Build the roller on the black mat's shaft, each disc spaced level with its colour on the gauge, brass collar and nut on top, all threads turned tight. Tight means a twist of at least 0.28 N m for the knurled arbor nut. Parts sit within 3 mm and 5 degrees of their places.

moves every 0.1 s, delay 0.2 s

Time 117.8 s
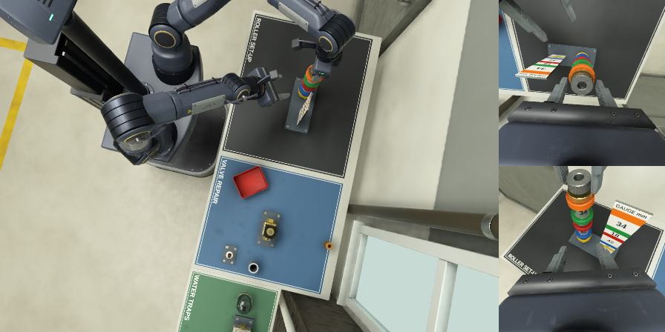C585 R525763340566570527538501407057e429677293 L550750349500600500511500599054e496709403

L498499500500444500500
L499499499500445500500e498496496
L499499499500446500500
L499499500500445500500
L499499500500443500500
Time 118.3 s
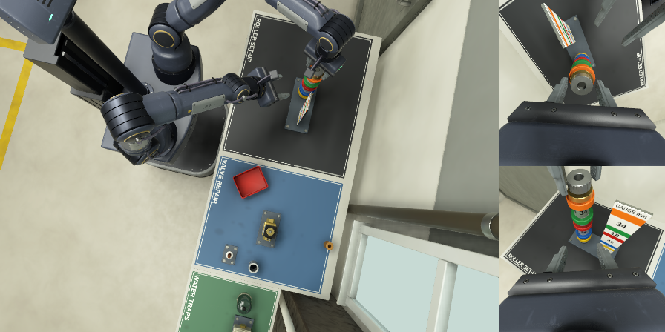C585 R525763340566570527538501407057e430677293 L550750349500600500419500559054e493705401

L498499500500445500500
L499499500500445500500e498497495
L499499500500444500500
L499499499500444500500
L498499500500444500500
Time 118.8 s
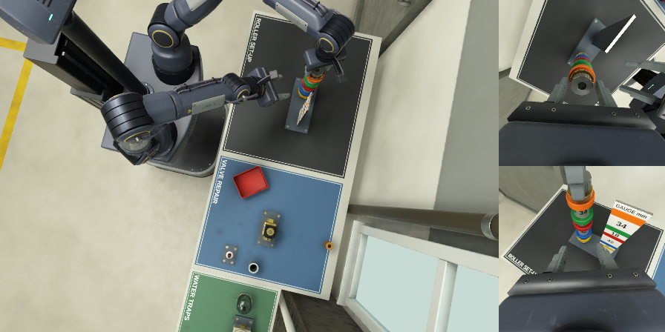C585 R525763340566570527538501407057e430677293 L550750349500600500408500461054e491702399

L498499500500444500500
L499499500500444500500e498497495
L499499499500444500500
L499500500500445500500
L499499500500444500500
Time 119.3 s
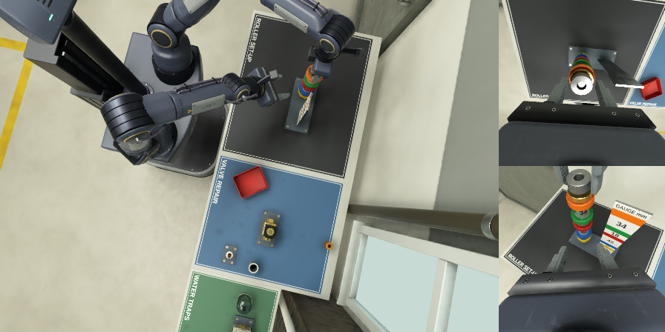C585 R525763340566570527538501407057e430677293 L550750349500600500478500402054e488699396

L499499500500444500500
L499499500500444500500
L498499500500443500500e497497496
L498499499500445500500
L499500500500446500500
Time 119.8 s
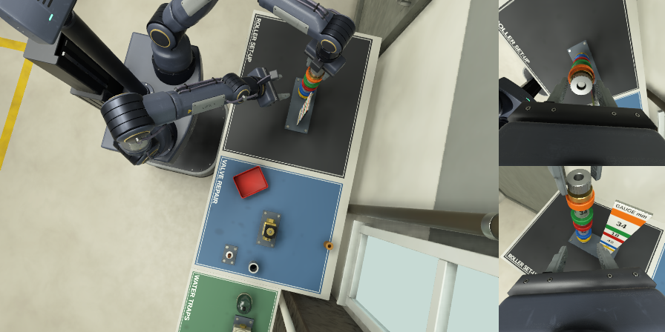C585 R525763340566570527538501407057e430677293 L550750349499600500580500441054e486696393

L499499500500445499500
L499499500500444499500
L499499499500448500500
L499499500500467500500
hold
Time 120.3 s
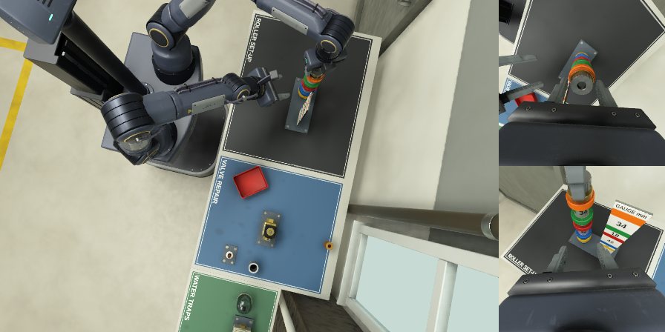C585 R525763340566570527538501407057e430677293 L550750349500600500592500539054e483694390

hold
L499499500500500500460
L499499499500500500460
L499499499500500500460
L498499500
L498499500500500500460
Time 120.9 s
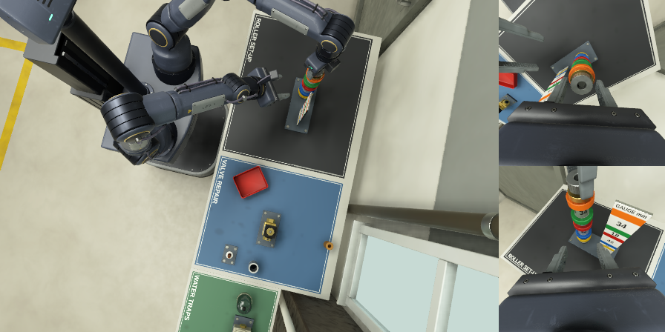C585 R525763340566570527538501407057e430677293 L550750349500600500577500564054e482693388

L498499500500500500490
L498499500500504500490
L498499500500524500490e505504505
L498500500500544500500
L498500500500554500500
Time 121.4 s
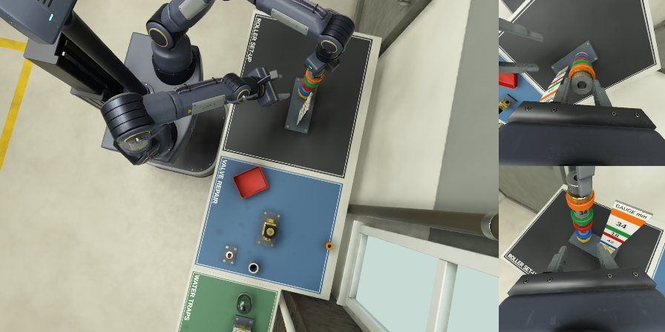C585 R525763340566570527538501407057e430677293 L550750349500600500577500564041e482693388

L499500500500555500500
L499500501500556500500
L499500501500556500500
L499500500500556500500e507507507
R499499500 L500500500500555500500
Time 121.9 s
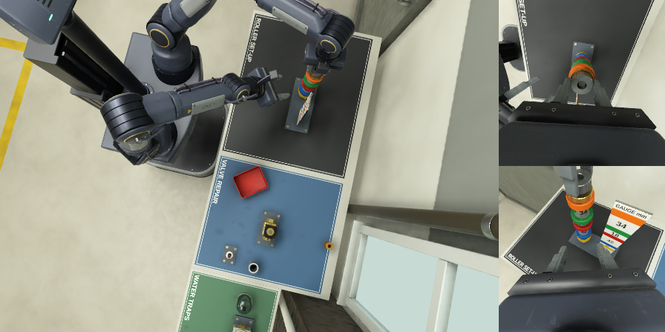C585 R525762340566570527538501407057e429677293 L550750349500600500597500474041e485695392

L500500500500555500500
L500500500500555500500
L500500500500556500500
L500500500500555499500
L500500499500556499500e507507506
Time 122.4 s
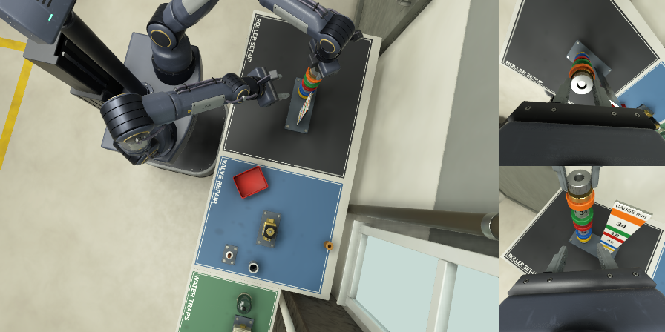C585 R525762340566570527538501407057e429678293 L550750349499600500525500403041e487698395

L500500499500556500500
L500500499500557500500
L500500499500556500500
L499500499500555500500
L499500499499556500500e507508506
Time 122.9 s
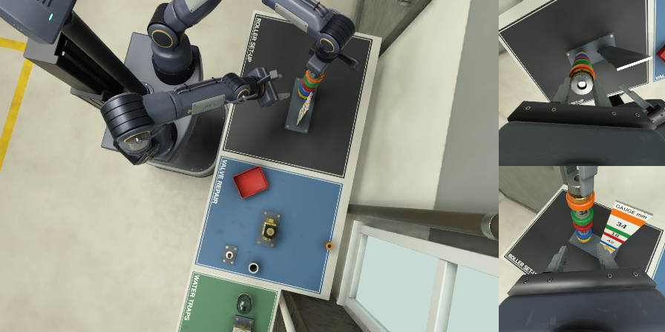C585 R525762340566570527538501407057e430678293 L550750349500600500429500430041e490701398

L499500499499555500500
L499500499499557500500
L499500499500557500500
L499500499500556500500
L499500499499556500500e507510504
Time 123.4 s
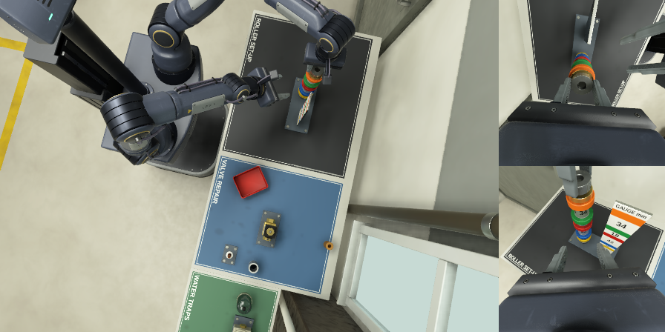C585 R525762340566570527538501407057e430677293 L550750349500600500403500526040e493704401

L499500499500555500500
L499500499500556500500
L499500499500557500500
L499500499500557500500
L499500499500551500514e507509502
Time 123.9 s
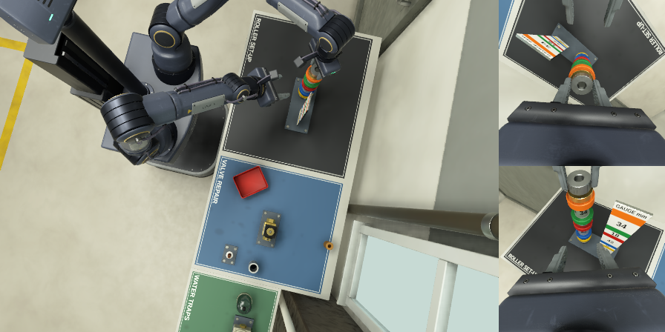C585 R525762340566570527538501407057e429678293 L550750349500600500474500597040e495708402

L499499499500532500500
L499499499500512500500
hold
hold
hold
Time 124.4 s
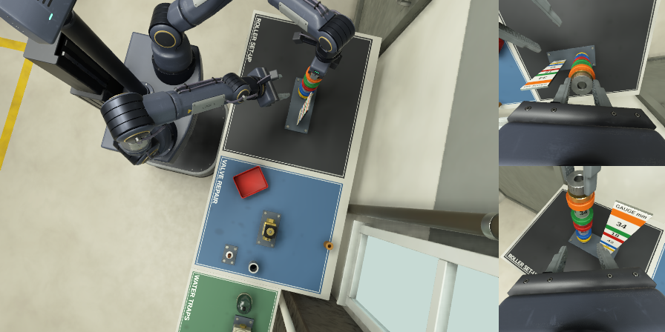C585 R525762340566570527538501407057e430677293 L550750349500600500544500590040e497710403

hold
hold
L498500500500477500500
L498500500500453500500
L499499500500445500500
L499498500500444500500e497495497
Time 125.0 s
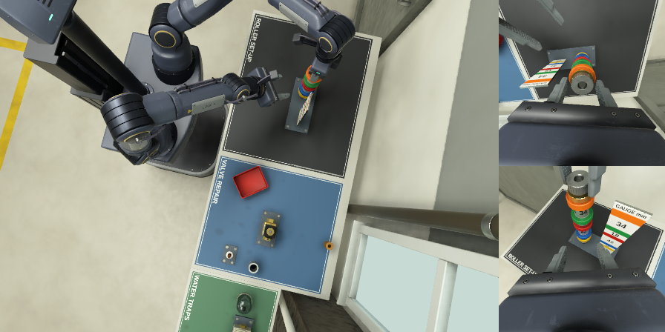C585 R525762340566570527538501407057e429677293 L550750349500600500540500592054e497710403

L499499499500445500500
L499499500500445500500
L499499500500446500500
L499499500500445500500
L499499499500445500500e497497496
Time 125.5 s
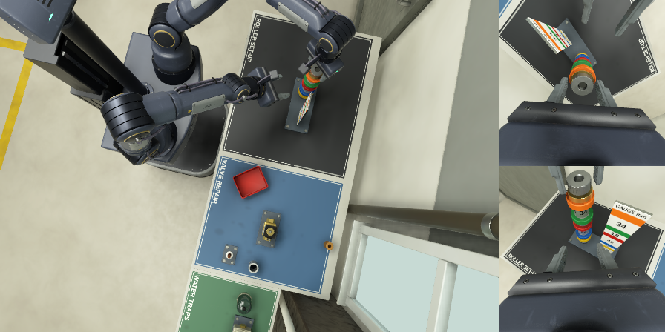C585 R525762340566570527538501407057e430677293 L550751349500600500435500576054e494706402

L499499500500444500500
L498499500500446500500
L498499500501445500500
L499499500500445500500
L499499499500445500500e498496496
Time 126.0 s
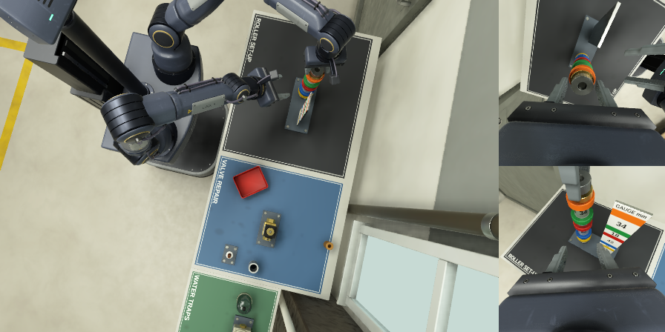C585 R525762340566570527538501407057e429678293 L550750349500600500402500483054e491703400

L499499500500445500500
L499500500500445500500
L498499500500445500500
L498499500500445500500
L499499500500445500500e497498495
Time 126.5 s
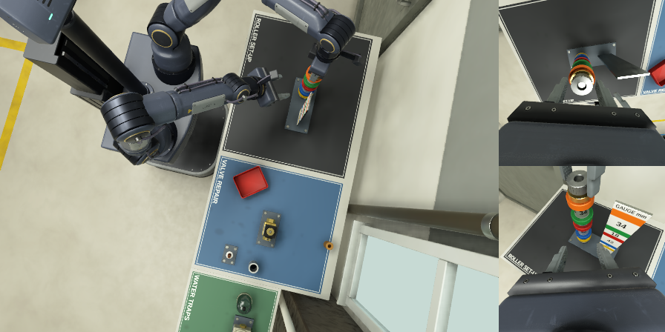C585 R525762340566570527538501407057e430677293 L550750349500600500465500406054e489699397

L499499499500446500500
L499499500500446500500
L499499500500445500500
L499500500500446500500
L499499499500445500500e497497495
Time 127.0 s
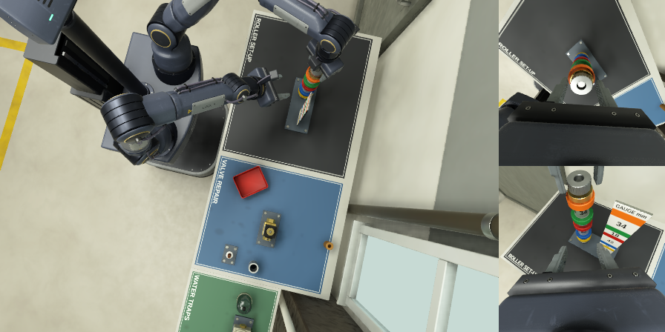C585 R525762340566570527538501407057e429678293 L550750349500600500563500423054e486697394

L498499500500445500500
L499499500500448500500
L499499500500467500500
hold
hold
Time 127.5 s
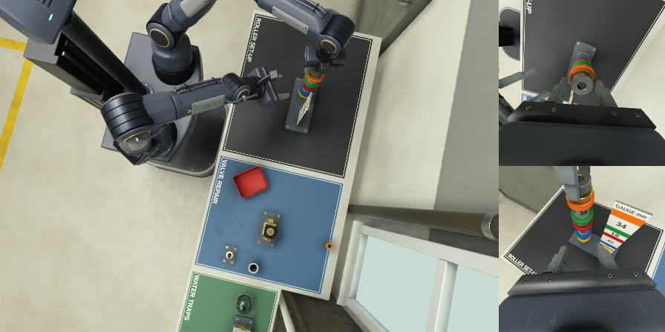C585 R525762340566570527538501407057e430677293 L550750349499600500599501512054e484694391

L499499500500500499460
L499499500500500499460
L498499499500500500460
hold
L499499500500500500460
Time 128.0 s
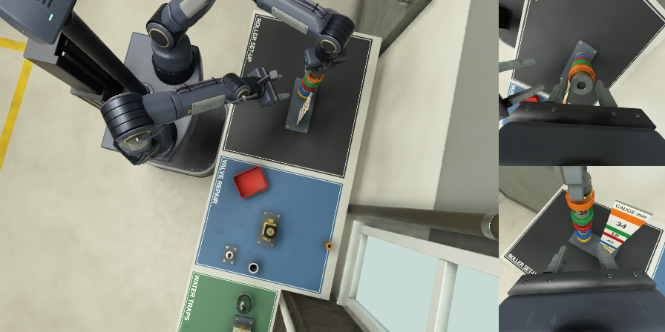C585 R525762340566570527538501407057e430677293 L550750349500600500597500522054e483694391

L499499500500500500460
L499499500500504500490
L499499500500523500490
L499499500500544500490
L499500500500554500500e507506507
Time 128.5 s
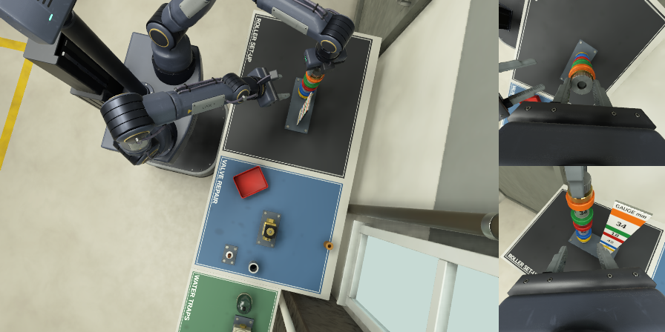C585 R525762340566570527538501407057e429677293 L550750349500600499598500520041e484694390

L499500500500555500500
L499500500500556500500
L500500500500556500500
L500500500500556500500
L500500500500555499500e507507506
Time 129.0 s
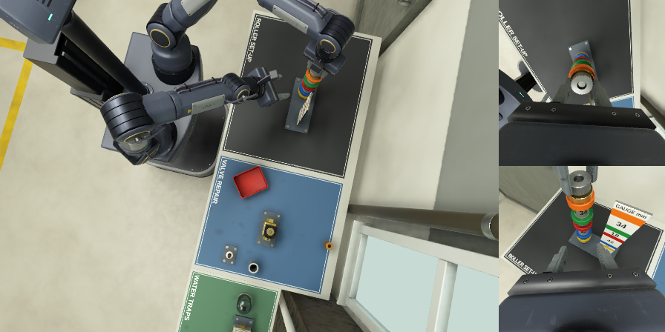C585 R525762340566570527538501407057e430677293 L550750349500600500574500433041e486696394

L500500500500556499500
L500500499500557500500
L500500499500555500500
L500500499500556500500
L500500499499555499500e507507506
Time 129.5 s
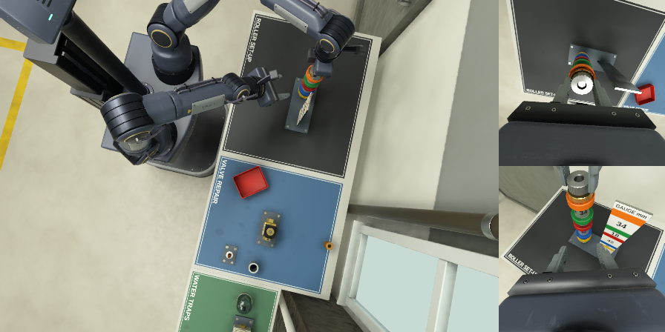C585 R525762340566570527538501407057e430677293 L550751349499600500479500402041e489699397

L500500499499557500500
L500500498500555500500
L500500498499555500500
L499500498499555500500
L499500498499556500500e507509505
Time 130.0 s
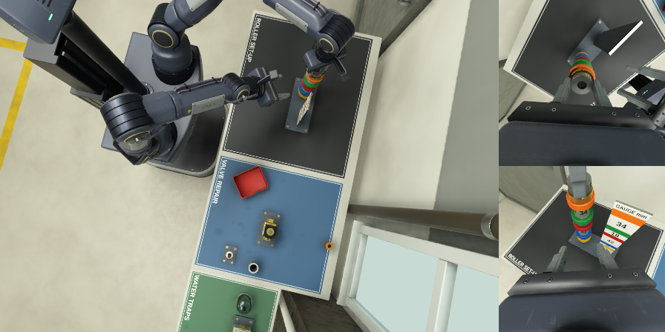C585 R525762340566570527538501407057e430677293 L550751349500600501405500470041e491702399

L499500498500555500500
L499500498500556500500
L499500498500557500500
L498500498500555500500e507509503
L498500498500555500500
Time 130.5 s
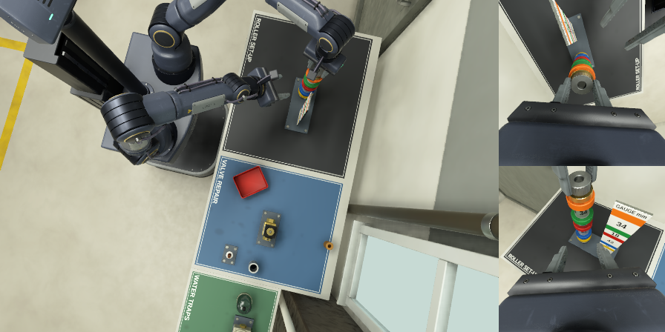C585 R525762340566570527538501407057e430677293 L550751349500600500426500568041e494706402

L498500499500556501500
L498500499500556501500
L498500499500552500513
L498499499500533500500
hold
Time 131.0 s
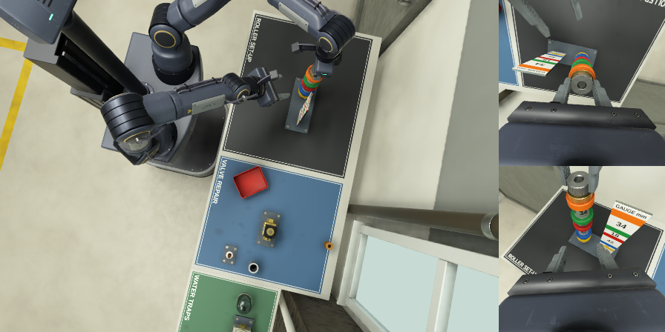C585 R525762340566570527538501407057e429677293 L550751349500600500521500598041e496709403

L498499499500502500500
L499500500
hold
hold
hold
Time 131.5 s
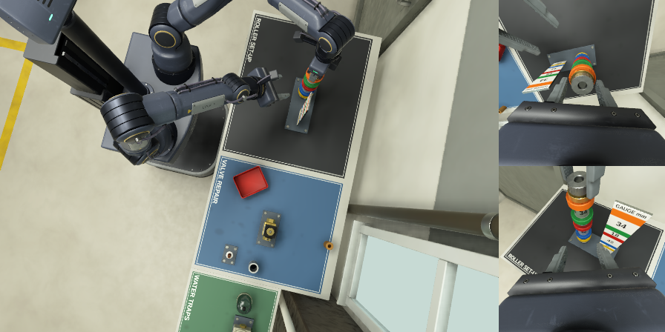C585 R525762340566570527538501407057e429677293 L550751349500600500549500587054e497710403

L499499500500477500500e501501499
L499499500500453500500
L499499500500444500500
L498499499500445500500
L498499500500444500500e497495497
L499499500500444500500
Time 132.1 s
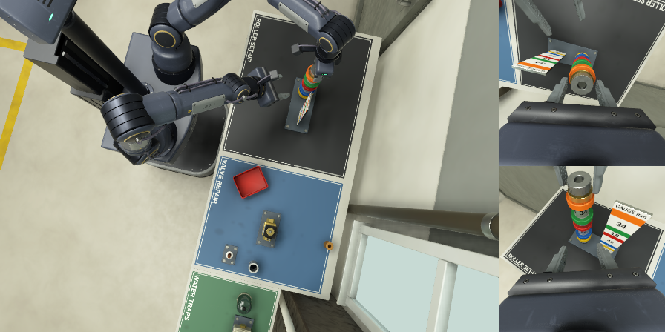C585 R525762340566570527538501407057e429677293 L550751349500600500497500600054e496709403

L499499500500444500500
L499499499500445500500
L498499499500445500500
L499499500500444500500e497496496
L499499500500445500500
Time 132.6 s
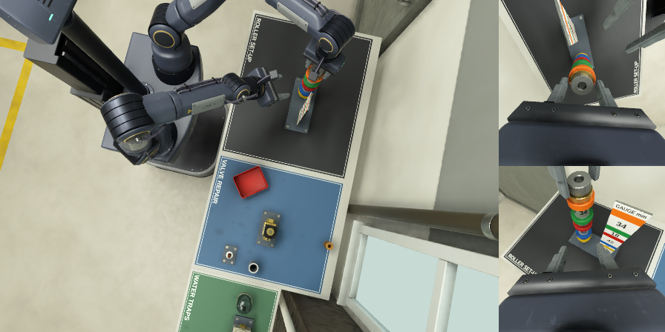C585 R525762340566570527538501407057e429677293 L550751349500600500411500546054e493705401

L499499500500444500500
L498499500500444500500
L498499500500445500500
L499499500500444500500e498497495
L499499499500445500500
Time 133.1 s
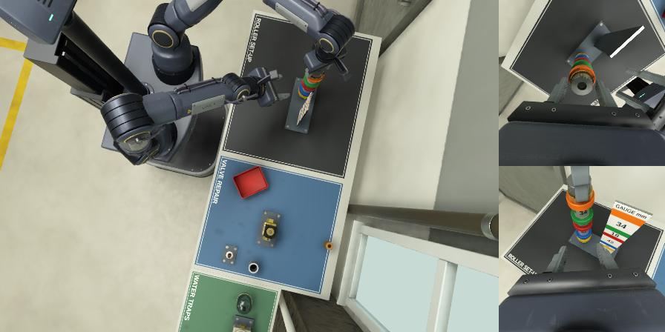C585 R525762340566570527538501407057e429678293 L550751349500600500410500456054e490701399

L499500500500444500500
L499499500500443500500
L498499500500444500500
L499499500500445500500e498497495
L499499500500446500500
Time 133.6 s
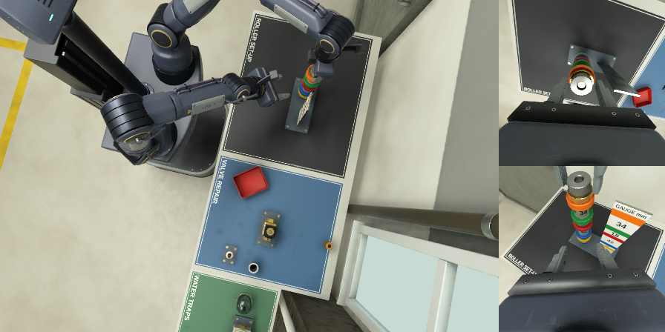C585 R525762340566570527538501407057e429678293 L550751349500600500504500400054e488699396

L499499500500444500500
L499499499500444500500
L499499499500444500500
L499499500500445500500
L498499500500449499500e497497497
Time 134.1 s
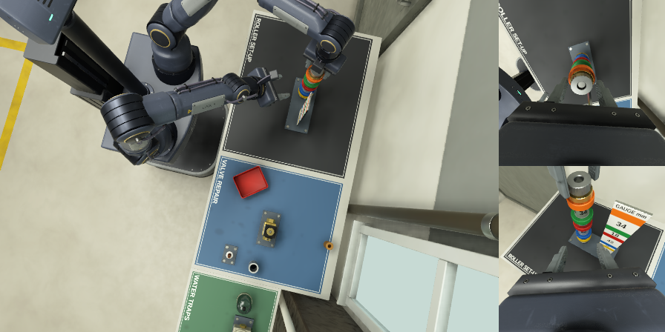C585 R525762340566570527538501407057e429678293 L550751349500600500583500445054e485696392

L499499500500468499500
L499499500500488500500
hold
L499500500500501500460
L499500500500501500460
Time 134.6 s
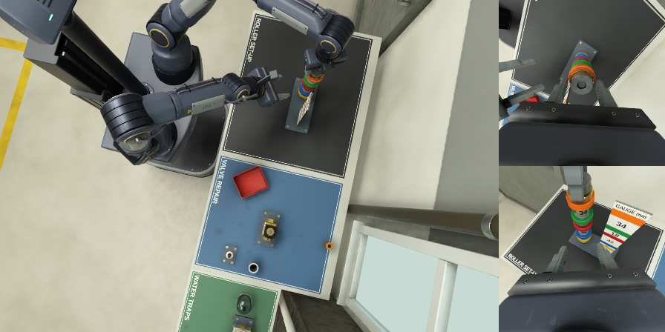C585 R525762340566570527538501407057e429678293 L550751349500600500598500522054e484695391

L499499500500500500460
hold
hold
L499499500500500499460
L499499500500504499500
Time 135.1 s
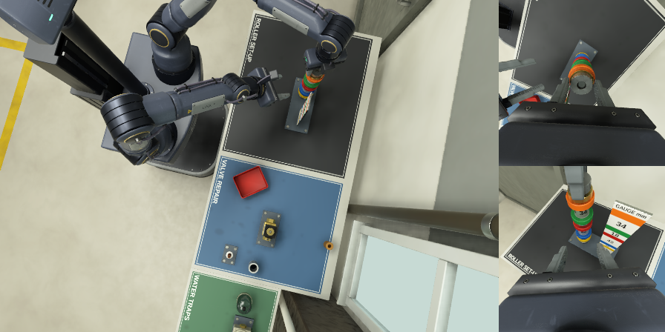C585 R525762340566570527538501407057e429678293 L550751349499600500597501523041e484695391

L499499500500524500500
L499499500500544500500
L499499500500554500500
L499499500500556500500
L499500500500556500500
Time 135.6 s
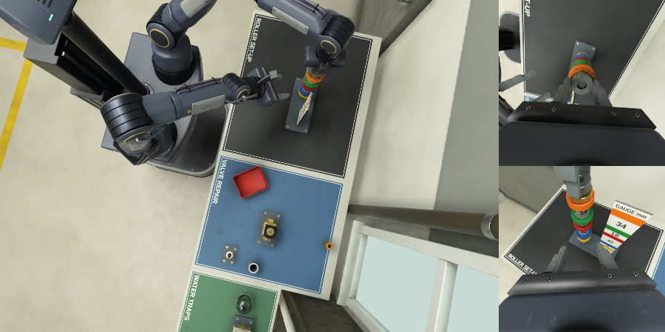C585 R525762340566570527538501407057e429678293 L550751349500600500599500489041e485695392

L499500500500556500500e507506508
L500500500500556500500
L500499500500555500500
L500500500500556500500
L500500499500555500500
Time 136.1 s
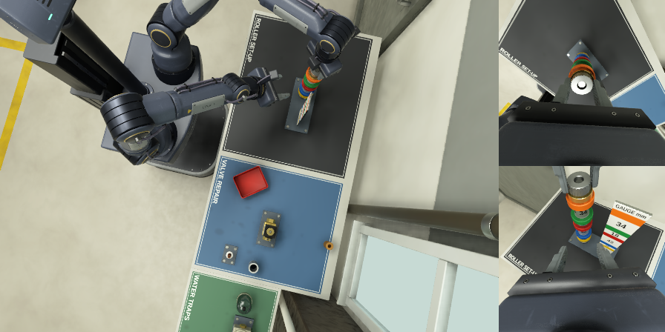C585 R525762340566570527538501407057e430677293 L550751349500600500540501409041e487698395

L500500499499555500500
L500500499499556500500e507508506
L500500499499555500500
L500500499499555500500
L500500499499556500500
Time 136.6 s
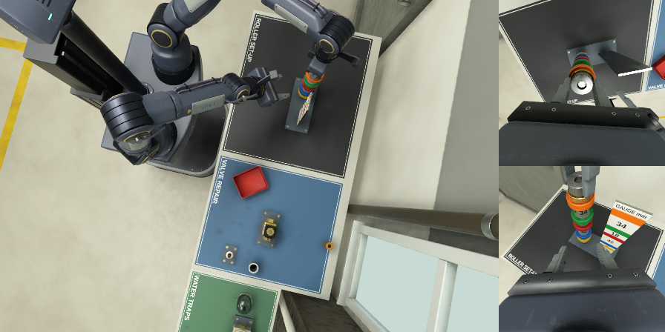C585 R525762340566570527538501407057e430677293 L550751349500600501440500420041e490700398

L499500498499556500500e507509505
L499500498500555500500
L499500498500556500500
L499500498500556500500
L499500498500555501500
